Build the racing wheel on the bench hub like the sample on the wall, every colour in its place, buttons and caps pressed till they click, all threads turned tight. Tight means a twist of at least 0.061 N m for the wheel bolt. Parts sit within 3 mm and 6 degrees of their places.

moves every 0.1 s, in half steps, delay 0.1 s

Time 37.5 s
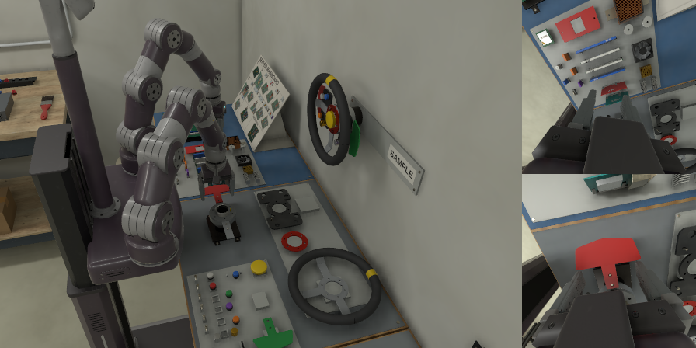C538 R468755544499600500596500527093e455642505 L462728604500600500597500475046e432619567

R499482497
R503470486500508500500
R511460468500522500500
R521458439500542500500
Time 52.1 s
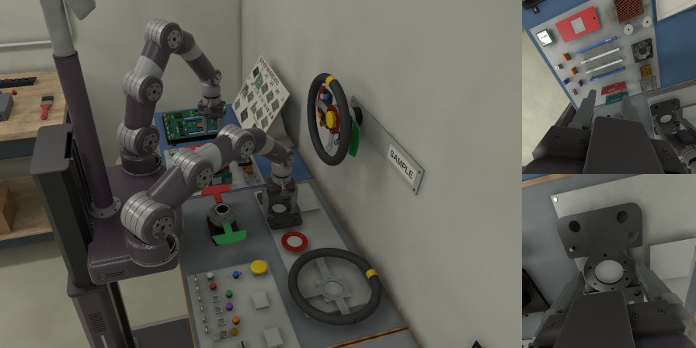C538 R524770545500600500596500526094e486672504 L462728604500600500597500475046e432619567

hold
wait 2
R499498497500500500460
R499498497500500500460
R498498499502500501460
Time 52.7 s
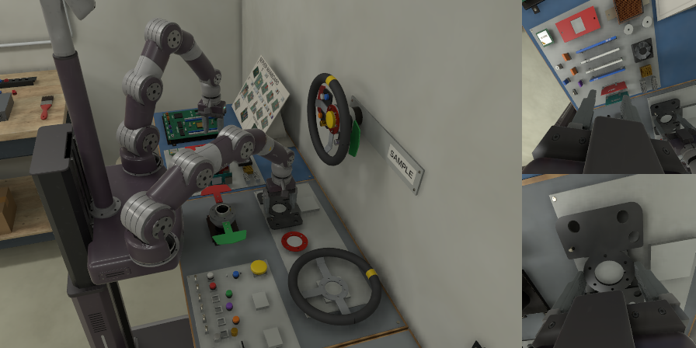C538 R524770545500600500596500526089e486672504 L462728604500600500597500475046e432619567

R498498499502500501490
R499492497500500500490
R499482497500500500490
R492462494
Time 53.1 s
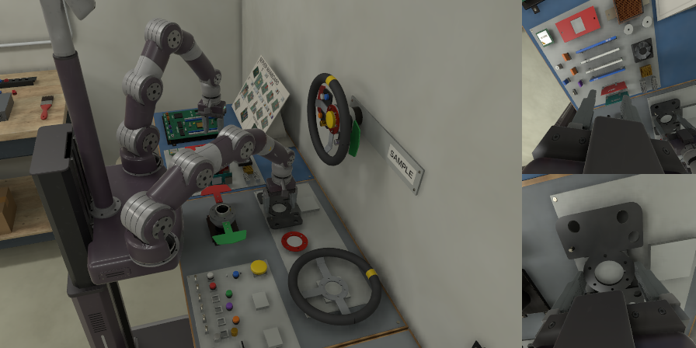C538 R524769545500600500596500526089e486672503 L462728604500600500597500475046e432619567

R479440487
R459422479
R435418469
R413426458
